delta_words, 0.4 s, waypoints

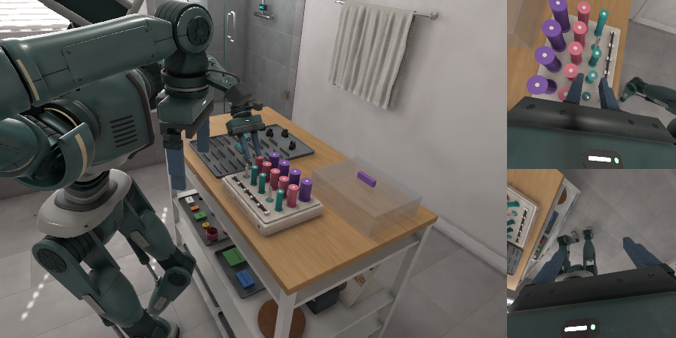R -89 283 463, 0 100 0, -18 0 -98, 110. L 22 516 907, 30 79 -53, -87 0 -50, 29. Base. Camera 662, 2 53 85, 100 -5 0

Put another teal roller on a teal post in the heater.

R right 0 L left 9 down 5 away 80 tipaway 24 tipleft 13 B500500500
